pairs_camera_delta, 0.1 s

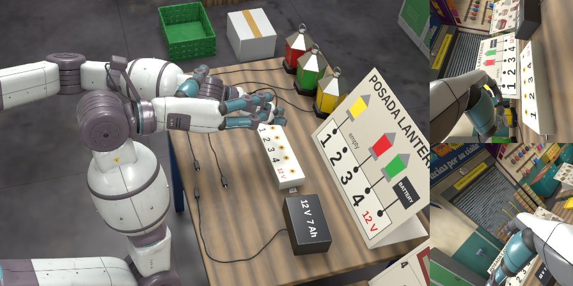R 34 -106 891, 58 -47 67, 81 45 -38, 119, tips 21 -14 152, 30 130 154, 6 130 154. L 187 -88 1452, 56 0 83, -79 -31 53, 0, tips 24 -42 133, 30 -71 136, 9 -56 78. Base. Camera 1164, 1 -64 -76

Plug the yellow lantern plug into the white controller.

R: position x=+0 y=+0 z=+0 thumb thumb_x=+0 thumb_y=+0 thumb_z=+0 index index_x=+0 index_y=+0 index_z=+0 middle middle_x=+0 middle_y=+0 middle_z=+0 | L: position x=+5 y=-9 z=+10 rotation rx=+9.4 ry=+5.8 rz=+0.8 grip=-1 thumb thumb_x=+1 thumb_y=-11 thumb_z=-5 index index_x=+0 index_y=+12 index_z=-7 middle middle_x=+0 middle_y=+0 middle_z=+0 | base forward=+0 left=+0 turn_left=+0.0
